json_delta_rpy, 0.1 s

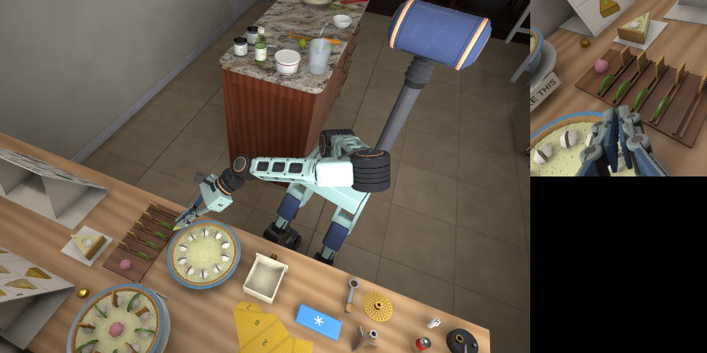R 551 -256 118, 68 -41 -61, -51 -86 0, 3. Base. Camera 806 234 979, -51 -35 -78, -60 80 3

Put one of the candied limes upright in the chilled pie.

{"arm": {"position": {"x": 2.9, "y": 6.7, "z": 2.1}, "rotation": {"roll": 0.1, "pitch": -0.3, "yaw": 4.1}, "grip": 0.00}}
